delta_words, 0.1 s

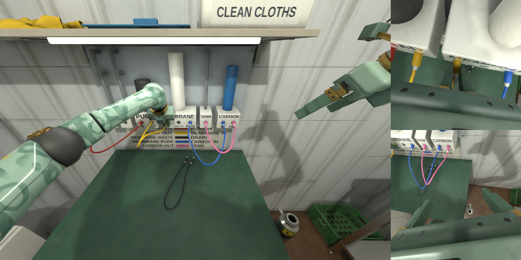R 306 132 298, -20 83 52, 94 1 34, 110. L -146 327 565, 1 86 51, 100 0 -1, 13. Base. Head 0 33. Camera 620, 0 54 84, 100 0 0

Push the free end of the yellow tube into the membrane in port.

R down 2 away 6 tipaway 0 L left 1 down 3 away 18 tipaway 1 close 13 B500500500
